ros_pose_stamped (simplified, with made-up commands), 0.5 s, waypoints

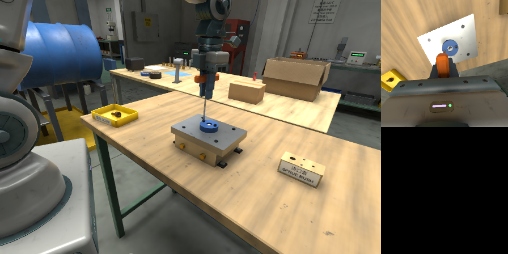R 516 99 182, 0 0 -100, 12 -99 0, 17. Base. Camera 215 -352 342, 43 78 -46, 88 -47 4
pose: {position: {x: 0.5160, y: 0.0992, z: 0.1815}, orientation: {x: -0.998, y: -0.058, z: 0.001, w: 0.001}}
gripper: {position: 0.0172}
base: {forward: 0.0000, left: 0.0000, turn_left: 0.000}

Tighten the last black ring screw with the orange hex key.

pose: {position: {x: 0.5162, y: 0.0995, z: 0.1825}, orientation: {x: -0.789, y: -0.614, z: 0.002, w: 0.000}}
gripper: {position: 0.0002}
base: {forward: -0.0003, left: 0.0000, turn_left: 0.000}
